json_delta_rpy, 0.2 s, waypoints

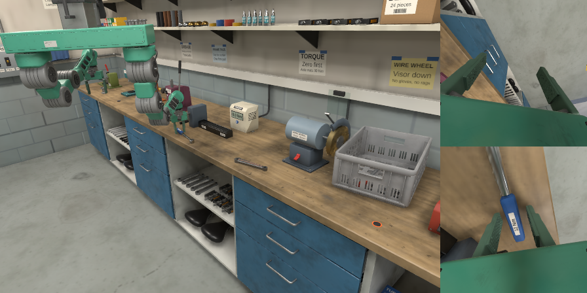R 519 -298 7, 0 0 -100, -46 89 0, 48. L 624 245 294, 0 0 -100, 0 100 0, 104. Base. Camera -1385 -580 731, 91 1 -41, -2 -100 -5

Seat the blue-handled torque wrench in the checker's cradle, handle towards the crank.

{"right": {"position": {"x": -0.1, "y": 0.0, "z": 0.1}, "grip": 0.07}, "left": {"position": {"x": 0.1, "y": 0.1, "z": 0.2}}, "base": {"forward": -0.2, "left": -0.1, "turn_left": 0.0}}
